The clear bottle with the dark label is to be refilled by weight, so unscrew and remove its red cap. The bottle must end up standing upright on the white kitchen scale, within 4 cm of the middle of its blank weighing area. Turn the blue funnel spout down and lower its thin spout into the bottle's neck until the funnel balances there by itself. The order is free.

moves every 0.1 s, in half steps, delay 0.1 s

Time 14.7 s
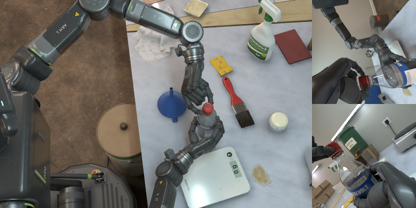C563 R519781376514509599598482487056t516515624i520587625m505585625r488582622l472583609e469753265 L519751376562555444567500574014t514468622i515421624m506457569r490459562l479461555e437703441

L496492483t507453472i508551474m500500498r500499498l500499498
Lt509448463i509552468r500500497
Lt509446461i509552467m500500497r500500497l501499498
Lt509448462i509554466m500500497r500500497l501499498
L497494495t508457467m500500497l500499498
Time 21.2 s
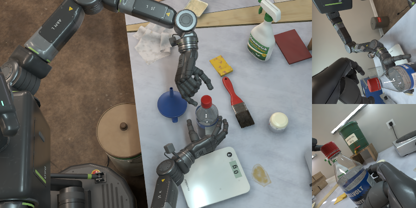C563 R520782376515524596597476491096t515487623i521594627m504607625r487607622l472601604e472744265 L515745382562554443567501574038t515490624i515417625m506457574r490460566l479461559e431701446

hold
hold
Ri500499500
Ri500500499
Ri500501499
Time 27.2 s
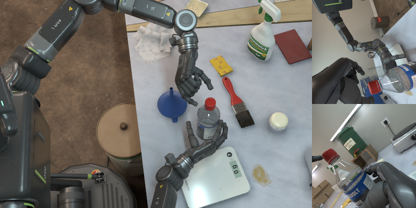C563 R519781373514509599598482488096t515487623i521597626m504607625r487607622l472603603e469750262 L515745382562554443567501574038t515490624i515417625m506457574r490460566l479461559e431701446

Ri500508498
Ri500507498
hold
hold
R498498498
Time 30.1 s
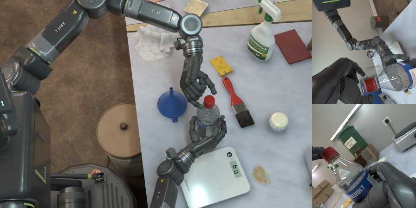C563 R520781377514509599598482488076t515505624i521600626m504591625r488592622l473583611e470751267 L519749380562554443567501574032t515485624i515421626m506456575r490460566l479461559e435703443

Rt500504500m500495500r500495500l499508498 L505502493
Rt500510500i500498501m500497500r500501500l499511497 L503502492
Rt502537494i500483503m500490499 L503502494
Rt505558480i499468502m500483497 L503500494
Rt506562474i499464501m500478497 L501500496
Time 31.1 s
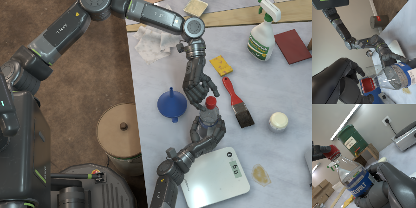C563 R520782377514509599598482488056t515518624i520590627m504588625r487586622l473584611e470751267 L520750379562554443567501574032t515485624i515421626m506456575r490460566l479461559e437704442

hold
hold
Rr501491500
hold
hold
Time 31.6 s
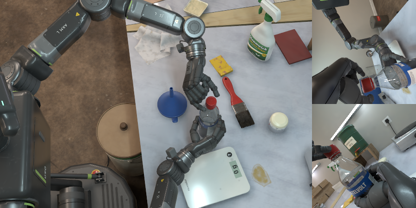C563 R520782377514509599598482488056t515517624i520590627m504587625r487585622l473583611e470751267 L520750378562554443567501574032t515485624i515421626m506456575r490460566l479461559e437704442

hold
R499496496 L502500498t500494500i500505499
L506502501
L506502501i500505500
R498496498 Lt500496500i500504500
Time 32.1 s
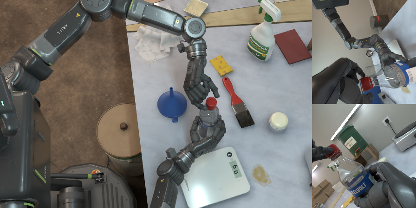C563 R520782377514509599598482488056t515517624i520589627m504587625r487585622l473583611e470751267 L521750379562554443567501574025t515480624i515425625m506456575r490460566l479461559e438705441

Lt500497500i500504500
Lt500497500i500499500
Lt500497500
Lt500496500
hold
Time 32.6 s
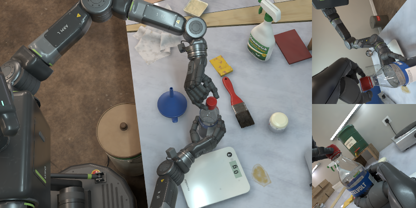C563 R520782377514509599598482488056t516517624i520589627m504587625r487585622l473584611e470751267 L521750379562554443567501574020t515476624i515425625m506456575r490460566l479461559e438705441

Lt500496500
Lt500497500
Lt500497500
Lt500497500
Lt500490497i501512498m500500499r500500499
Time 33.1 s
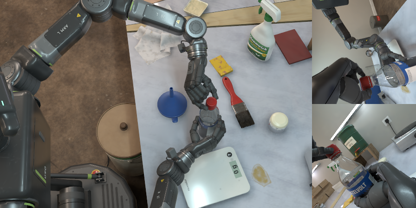C563 R520782377514509599598482488056t515517624i520589627m504587625r487585622l473584611e470751267 L522750379562554443567501574016t515471624i515424625m506456575r490460566l479461559e438705441

Lt504466485i505536487m500500497r500500497l500500498
Lt507452470i509551473
Lt508451468i510551471m500500497r500500497l501500497
Lt508448464i511554466m500500497r500500497
Li511557464m500500497r500500497l501499498
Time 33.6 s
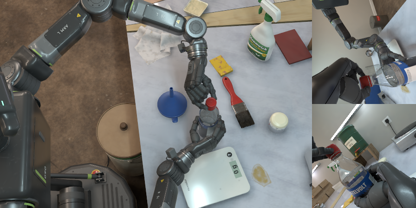C563 R520781377514509599598482488056t515517624i520589627m504587625r487585622l473584611e470751266 L522751379562554443567500574009t515463622i515422624m506456570r490460562l479460556e438705441

Lt509453467i512560463m500500497r500500497l500499498
L497496495t509457469i512563462m500500497r500500497l500500498
L499496496500496500500m500500497l500500498
L504496499500488500500t508459470m500500497r500499497l500499498
L506496499500478500500
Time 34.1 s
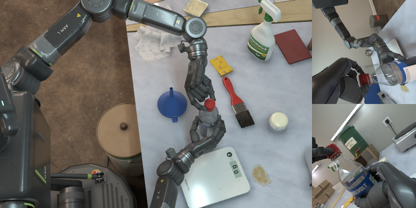C563 R520781377514509599598482488056t515517624i520589627m504587625r488585622l473584611e470751267 L523751379564555446564500577007t515460621i515419622m506456565r490459558l479459553e437705441

L505496497500468500500i512565464m500499497l500499498
Rt505558469r500492499 L499494496500460500500
L495494495500456500500i511565465r499499499e467472522
L495494495500454498500
L495494495500454498500
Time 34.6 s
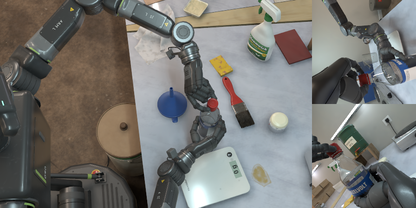C563 R520781377513509599598483489056t516518624i519590626m503587625r487585622l473585610e470751266 L523751379578555469537500593008t513460621i516419621m506455563r490458556l478458551e430700446

L495496495500454500500t511458469i510564466r500498499
R498498500 L494496497500454500500
L495496495500454500500
Rt501557470i502465496m502472494r501493499 L497496494500452498500t508464471i509561470
Rr501495499 L497498492502450500500t507468474i509560471
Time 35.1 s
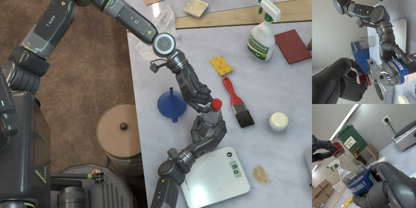C563 R521782377513509599598484488056t519518624i518591626m503587625r487584622l473585610e470751266 L522750380584554498502501600000t519438610i517433621m506455563r490457556l478458551e425692447

L497498490502448500500t504476482i508556475
Rt500557470 L493498489499444504500t502487491i507544477r500500501
R496496497 L493496491497438508500t501491495i507541480m500500501l500500501e526438431
L495496495499452508500t496522514i499491503m500501512r500503510l501503509e522458446
Rt499557470i502465496r501494500 L498498498t497521512r500503510
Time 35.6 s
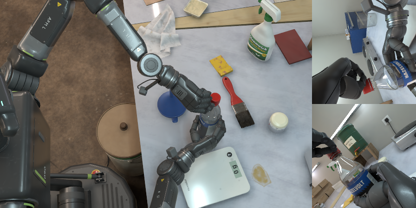C563 R520781378514510599598483488056t517518624i519591626m503587625r487584621l473585610e470750267 L520750379576558530463501593000t518444615i516437623m506456566r490458559l478460553e429678434

Lt498519509
Rm503472493r501492500 L501502504t499513506
Lt499508504
Lt499505503
R498498498500500500500 L498498498t499503502i500502500
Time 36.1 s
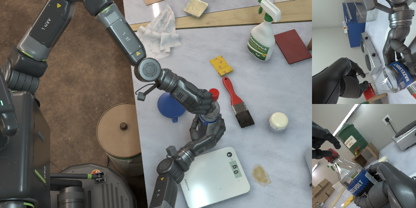C563 R520781378514510599598484488056t517518624i520591626m504587625r488585622l473585610e470750268 L520750379574559532460500592000t516452622i515426625m506456575r490460566l479461560e430677433

Lt502483491i503528492m500500498r500500498l500499498
Rt499557470 Lt506463473i507548477m500500497r500500497l501500497
L500498498t509455459i510550464m500500497r500500497l501500497
R502500498 Lt509459462i510545467m500500497r500500497l501500497
R502500498t504558470i500468496m500473494 Lt508464465i509545467m500500497r500500497
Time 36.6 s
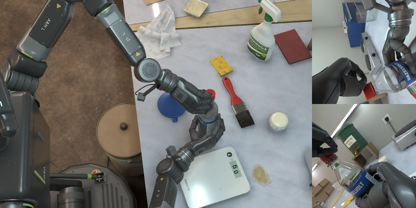C563 R520781378513510599598485488056t512517624i521589627m505587625r488586622l473586610e470750267 L520750379574558532460500592000t517440616i516435623m506456571r490460563l479461556e430678433

Lt506472474i508542474m500500497r500500497l500500498
Lt498520507i499493504m500501504r500500504l499500504
Li499494504r500500505
Lt498517505i499495503l500500504
Lt499511503i500502501
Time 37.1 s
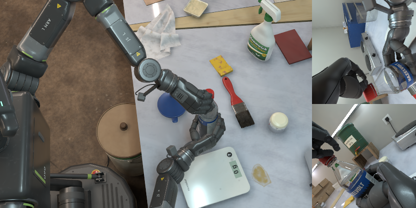C563 R520781379513510599598484489056t511517624i522589627m505587625r488586622l473586610e470750268 L520750379575558532460500592000t516453621i515430626m507456574r490460565l478461559e430677433

Rt507558471r500491499 Lt499507503i500506501
Lt499507503i500507501
Rt508558471l499500500 Li500509500
Lt499504502i501511499
Rt509558470 L488492498500506498500t499514502i500498499
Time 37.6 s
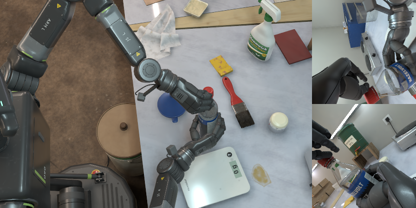C563 R520781379513510599598484488056t511517624i523589627m506587625r488586621l473587610e470750268 L520750379575558532460500592000t515457623i516443627m507456574r490460566l479461560e430677433

L467480493501518496500t499522501i499489499
L450468493501534494500t500530500i499483499
L446464497503550492500t500534499i500482500
Rt510558470i498469496r499491500 L461472505503560494500t500533497i500483500
R498500500504500501500 L484484514501566496500t500509500i500489500
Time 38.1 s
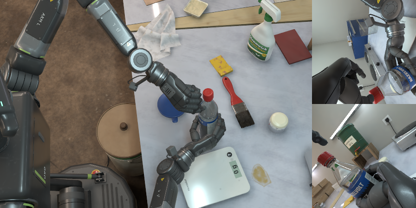C563 R520781378514510599598483488056t511517624i523589627m506587625r488586622l473586610e470750267 L511744377583555509489500599043t515496623i515420627m507456574r490460566l479461560e420680444

R500500500508500501500 L503496523500568500500t500495501i500495499
R500498500512500502500 L511500526500568500500t500489502
R498498500514500502500 L511500524500564500500e522562517
R496498499518500502500t510558470r500491499 L509498519500560500500i500501500e531566510
R498498500518500502500 L508500517500554500500t500499500e541558498
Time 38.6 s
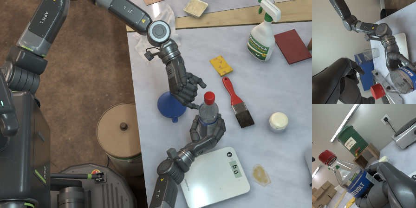C563 R520781378513501599598486487056t513517624i522589627m505587625r487586622l472586610e469754268 L513744381575554463544500590039t515490624i515416626m506456574r490460566l479461560e421694451

R498498500516500500500 L506498513500546500500
R498498498514500500500 L505500509500540500500
R498496498510500499500 L503498506500532500500
R498496498506500501500t511558470i498468496m499473494 L501498504500522500500
R498496498
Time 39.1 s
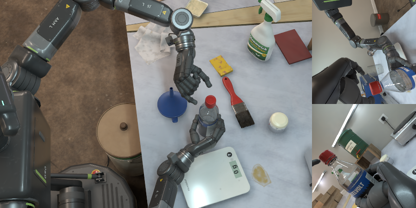C563 R520782378513493599598488486056t514517624i521589626m504587625r487585622l473585610e467757270 L514744383562554444567500574038t515490624i515417626m506456574r490460566l479461560e430700447

R498496498502500500500
hold
hold
Rt506548481i500476498m501480496r501495500
Rt501518497i500492500m501493499r500498500l500501500
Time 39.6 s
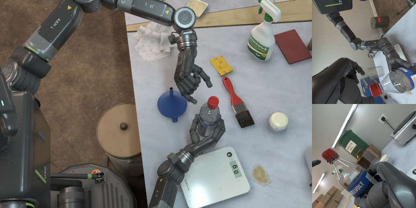C563 R520781378513492599598488486057t516516624i520590626m503587625r486584622l473585610e467757270 L514744383562554444567500574038t515490624i515417626m506456574r490460566l479461560e430700447

R498498500t499500500i500501500m500501500r500501500
Rt499499499m500501500r500502500
R498498498t500500499i500501500m500502500r500502500l500502499
Rt500501499i500502500m500502500r500503500l500503499
Rt500498500i500506500m500505500r500505500l500506498
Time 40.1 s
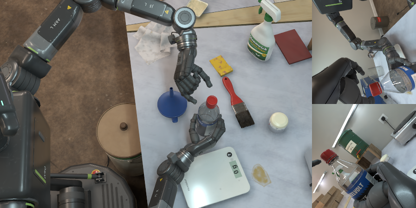C563 R520781379513492599598488486065t515511624i520593626m503590625r486587622l473588610e467757270 L514744383562554444567500574038t515490624i515417626m506456574r490460566l479461560e430700447

Rt500489500i501513498m500511500r501510500l499511496
Rt500479499m501515500r501513500l500513494
Rt500475497m501512500r501515500l499511495
Rt500482497
Rt500495499
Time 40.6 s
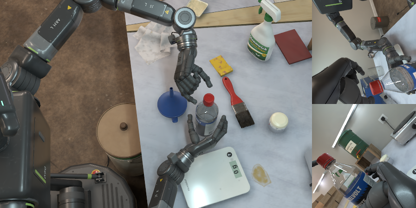C563 R520781378513492599598488486096t515483621i520605624m504606625r487606622l472602603e467757270 L514744383562554444567500574038t515490624i515417626m506456574r490460566l479461560e430700446

Rt500503501
Rl500502499
Rt500502501
hold
hold
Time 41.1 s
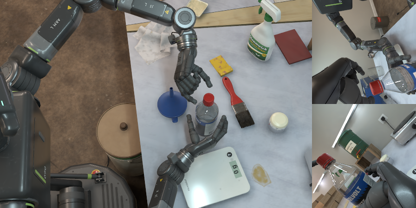C563 R520782378513492599598488486096t515487623i520605624m504606625r487607622l472604602e467757270 L514744383562554444567500574038t515490624i515417626m506456574r490460566l479461560e430700446

hold
hold
hold
hold
hold
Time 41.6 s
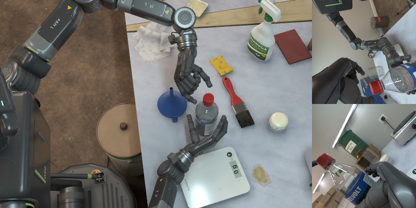C563 R520782378513492599598488486096t515488623i520605624m504607625r487607622l472605602e467757270 L514744383562554444567500574038t515490624i515417626m506456574r490460566l479461560e430700447

hold
hold
hold
hold
hold
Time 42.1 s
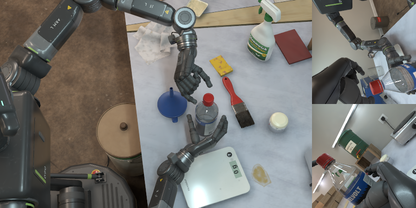C563 R520782378513492599598488486096t515488623i520605624m504606625r487607622l472605602e467757270 L514744383562554444567500574038t515490624i515417626m506456574r490460566l479461560e430700447

R499496494496500499500
R500496488492500499500
R498494482488500496500
R499494480486500496500
R499494480484500496500
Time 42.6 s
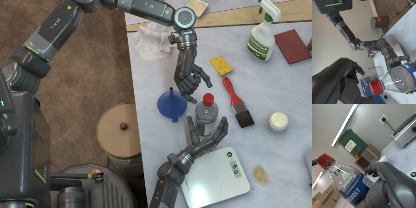C563 R520781376513498599598486486096t515488623i520605624m504607625r487607622l472605602e468755267 L514744383562554444567500574038t515490624i515417626m506456574r490460566l479461560e430700447

R499494480484500498500
R498494482486500498500
R500494484488500498500
hold
R499496496
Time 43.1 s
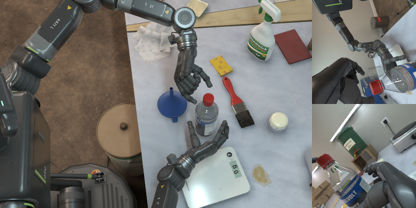C563 R521781372514509599598483488096t515488623i520605624m504607625r487607622l472605602e469750262 L514744383562554444567500574038t515490624i515417626m506456574r490460566l479461560e430700447

hold
hold
R494496511t500505501i501491501m500495500r500495500l500497502 L500500498
R491496525 L502504498t500484499i501516498m500500499r500500499l500500499
R489498535t500505501m500495500l500496502 L506508499t500498500i500502500m499500500r500500501l501500500
R492500531t500507501i500495500m500495500r500496500l500496502 L508510499t501488499i501511499r500499500
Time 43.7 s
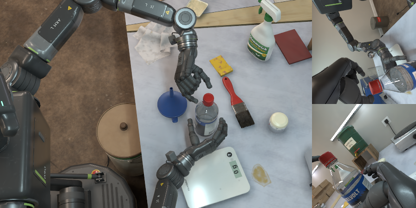C563 R519781376513509599598483488091t515493624i521596625m504602625r487602622l472601604e469751265 L515745383562554444567500574025t515481624i516426625m506456574r490460565l479461559e431701446

R496498526t500506500i500494500m500495500 L510510499t500504500i500495500m500500501r500500501
R500498518t500505500i500494500m500495500r500496500l500500501 L508510497i499497500
R498498512t500504500i500501500m500495500r500496500l500499500 L509508495
R497498506t500505500i500502500m500495500r500496500l500498501 L507508495
Rt500505500m500495500r500496500l500495502 L507506495i500499500
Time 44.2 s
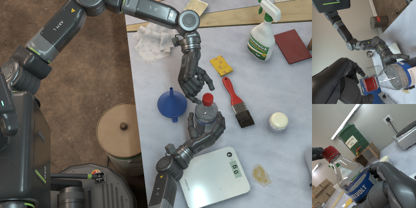C563 R519781381514509599598483488078t515501624i521595625m504594625r487596622l472596606e469752269 L517748383562554444567500574031t515485624i515421625m506456575r490460566l479461560e433702445

Rt500505500m500495500r500496500l500495502 L505506495
Rt500505500m500495500r500496500l500495502 L505502495
Rt500504500m499500500r500496500l500494501 L503502494
Rt499500500i500498501r500495500l500498500 L503500494
Rt501525498i499485501m500493499
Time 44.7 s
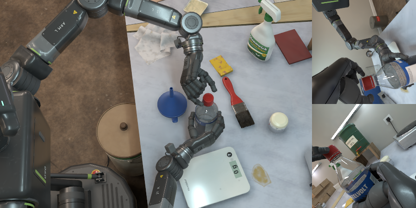C563 R519781381513509599598483488072t515506624i521595625m504591625r487589622l473587609e469752269 L519749383562554444567500574032t515485624i515421625m506456575r490460566l479461560e435703443

Rt504550487i499470499m501484498 L501498496
Rt507565473i499461495m501479496r501491499
Rr501489499 L499500496
R501498496t506559471i499458492m501475495r500488499l500497500
Rt505556471i500458491m501475495r500488499l500494500
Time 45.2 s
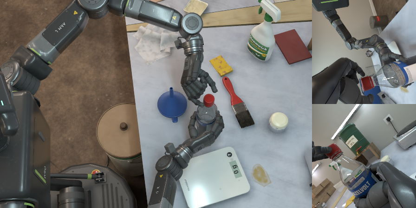C563 R519781381513509599598483488054t517518624i520589625m504587625r488585622l473587609e469752270 L519750382562554444567500574032t515485624i515421625m506456575r490460566l479461560e435704443

Rr500488499 L498496498
Rr501488499
hold
hold
L503500492t500495500i500505500
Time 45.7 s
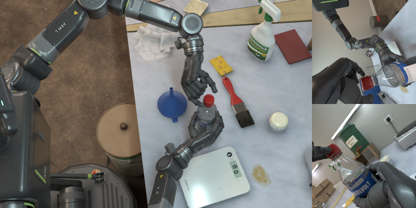C563 R519781381514509599598483488053t517518624i522587625m505585625r488583622l473582609e469752270 L519750382562554444567500574032t515485624i515421625m506456575r490460566l479461560e435703443

L506502485
Li500505500
Lt500496500i500505500
L498498498i500505500
Lt500497500i500501500
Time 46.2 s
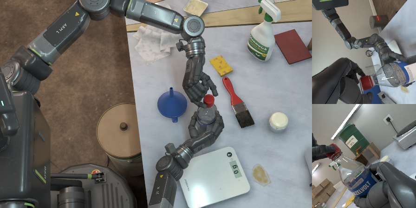C563 R519781381514509599598483488053t517518624i522587625m505585625r488583622l473582609e469752270 L520750380562554444567500574022t515479624i515427626m506456575r490460566l479461560e436704442

Lt500497500i500499500
Lt499497501
Rt503556471i498462491 Lt499497501
Lt500496500
Lt500494500
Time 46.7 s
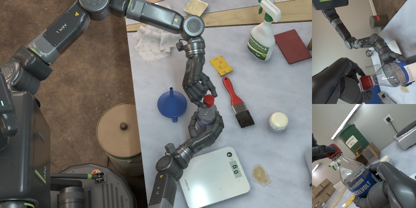C563 R519781381514509599598483488053t517518624i520587625m504584625r488583622l473582609e469752269 L520750381562554444567500574018t515474625i515425626m506456575r490460566l479461560e436704442

Lt500494500
Lt500498500
Lt502478492i503525493m500500498r500500498l500500499
Lt506457476i508547478m500500497r500500497l500500498
Lt510445460i512557462m500500497l500500497
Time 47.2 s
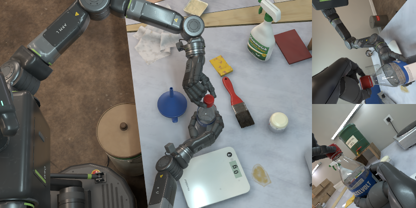C563 R519781381513509599598483488053t517518624i520586625m504584625r488583622l473582609e469752270 L520750381562554444567500574013t515470624i515428625m506456573r490460565l479461559e436704442

Lm500500497r500500497
Lt509447462i512558462m500500497r500500497l501500497
L497496495500502500500t509454467i513562461m500500497r500500497
Lt509457469m500500497r500500497l501499498
Lm500500497r500500497l500500498
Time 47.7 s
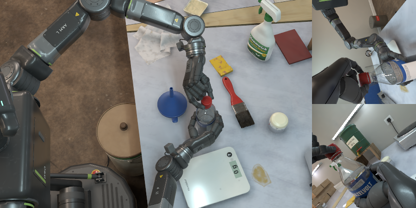C563 R519781381513508599598482488052t515517624i520585625m505584625r488583622l473582609e469752269 L521751381562554444567500574008t515460621i515418623m506456568r491460560l480461555e437704442

hold
L496496497t504476488i505541489r500500499
L502496502t501500500i500504500m500500502r500500501l500500501
L505494505t501500500i501499500m500500502
L509494507t500498499i501495500
